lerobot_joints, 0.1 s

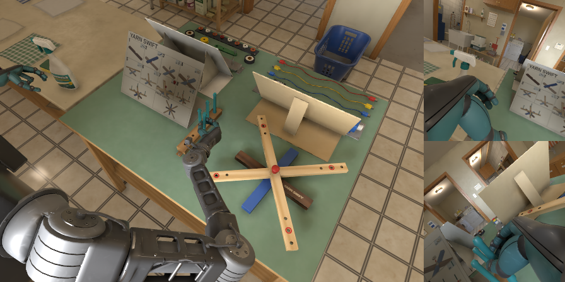R joints 37 51 -72 100 140 37 5, 618 -168 945, 62 74 -27, 76 -64 0, 8, tips 15 36 124, 23 59 125, 6 59 125, -10 42 56. L joints -28 30 45 120 77 -61 27, 416 462 1032, 38 -67 -64, -87 -49 0, 50, tips 15 -14 124, 24 -80 126, 7 -80 125, -10 -40 66. Torso joints 574. Base. Camera 61 -511 1751, 50 28 -82, 48 -87 0
{"right_j1.pos": 36.7, "right_j2.pos": 50.9, "right_j3.pos": -71.9, "right_j4.pos": 99.9, "right_j5.pos": 139.7, "right_j6.pos": 36.8, "right_j7.pos": 4.7, "right_grip.pos": 9, "right_thumb_x.pos": 15.4, "right_thumb_y.pos": 35.7, "right_thumb_z.pos": 123.9, "right_index_x.pos": 23.2, "right_index_y.pos": 58.9, "right_index_z.pos": 125.0, "right_middle_x.pos": 6.1, "right_middle_y.pos": 59.4, "right_middle_z.pos": 125.1, "right_ring_x.pos": -10.0, "right_ring_y.pos": 41.9, "right_ring_z.pos": 56.4, "left_j1.pos": -28.2, "left_j2.pos": 29.9, "left_j3.pos": 44.5, "left_j4.pos": 120.0, "left_j5.pos": 76.6, "left_j6.pos": -60.5, "left_j7.pos": 27.4, "left_grip.pos": 52, "left_thumb_x.pos": 14.9, "left_thumb_y.pos": -14.4, "left_thumb_z.pos": 124.3, "left_index_x.pos": 23.6, "left_index_y.pos": -79.6, "left_index_z.pos": 125.5, "left_middle_x.pos": 6.7, "left_middle_y.pos": -79.6, "left_middle_z.pos": 125.3, "left_ring_x.pos": -9.9, "left_ring_y.pos": -40.5, "left_ring_z.pos": 65.8, "t1.pos": 574.2, "forward.pos": 0.0, "left.pos": 0.0, "turn_left.pos": 0.0}

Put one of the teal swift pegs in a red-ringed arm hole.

{"right_j1.pos": 36.7, "right_j2.pos": 56.3, "right_j3.pos": -69.6, "right_j4.pos": 101.3, "right_j5.pos": 142.6, "right_j6.pos": 37.0, "right_j7.pos": 5.5, "right_grip.pos": 0, "right_thumb_x.pos": 16.3, "right_thumb_y.pos": 47.6, "right_thumb_z.pos": 120.2, "right_index_x.pos": 22.3, "right_index_y.pos": 53.3, "right_index_z.pos": 123.2, "right_middle_x.pos": 5.5, "right_middle_y.pos": 52.0, "right_middle_z.pos": 122.2, "right_ring_x.pos": -9.9, "right_ring_y.pos": 41.9, "right_ring_z.pos": 56.3, "left_j1.pos": -28.2, "left_j2.pos": 29.9, "left_j3.pos": 44.5, "left_j4.pos": 120.1, "left_j5.pos": 76.5, "left_j6.pos": -60.5, "left_j7.pos": 27.4, "left_grip.pos": 52, "left_thumb_x.pos": 15.0, "left_thumb_y.pos": -14.4, "left_thumb_z.pos": 124.3, "left_index_x.pos": 23.7, "left_index_y.pos": -79.9, "left_index_z.pos": 125.5, "left_middle_x.pos": 6.7, "left_middle_y.pos": -79.5, "left_middle_z.pos": 125.3, "left_ring_x.pos": -9.9, "left_ring_y.pos": -40.5, "left_ring_z.pos": 65.9, "t1.pos": 574.2, "forward.pos": 0.0, "left.pos": 0.0, "turn_left.pos": 0.0}
